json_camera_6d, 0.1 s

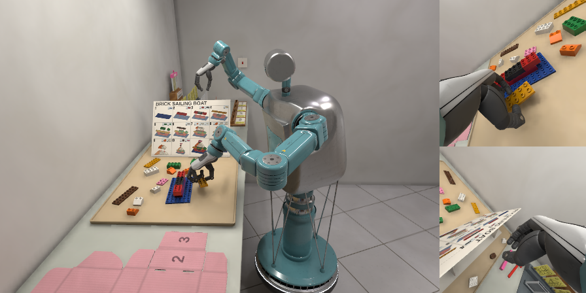R -83 -315 1478, 6 92 40, -100 7 -1, 16, tips 15 31 124, 21 63 125, 4 62 125. L -74 147 1110, 5 91 40, 96 -16 23, 16, tips 17 -25 107, 18 -67 108, 6 -45 63. Base. Camera 617, -5 -92 -40
{"right": {"position": [-0.083, -0.315, 1.478], "rotation": [0.038, 0.395, -0.918, -0.998, 0.066, -0.013], "gripper": 0.016, "thumb": [0.015, 0.031, 0.124], "index": [0.021, 0.063, 0.125], "middle": [0.004, 0.062, 0.125]}, "left": {"position": [-0.074, 0.147, 1.110], "rotation": [-0.276, -0.372, 0.886, 0.960, -0.157, 0.233], "gripper": 0.016, "thumb": [0.017, -0.025, 0.107], "index": [0.018, -0.067, 0.108], "middle": [0.006, -0.045, 0.063]}, "base": [0.000, 0.000, 0.000]}

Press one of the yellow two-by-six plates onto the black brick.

{"right": {"position": [-0.083, -0.315, 1.479], "rotation": [0.038, 0.394, -0.918, -0.998, 0.066, -0.013], "gripper": 0.017, "thumb": [0.015, 0.031, 0.124], "index": [0.021, 0.063, 0.125], "middle": [0.004, 0.063, 0.125]}, "left": {"position": [-0.111, 0.121, 1.122], "rotation": [-0.183, -0.385, 0.905, 0.982, -0.121, 0.147], "gripper": 0.000, "thumb": [0.018, -0.036, 0.103], "index": [0.019, -0.056, 0.103], "middle": [0.006, -0.045, 0.063]}, "base": [0.000, 0.000, 0.000]}
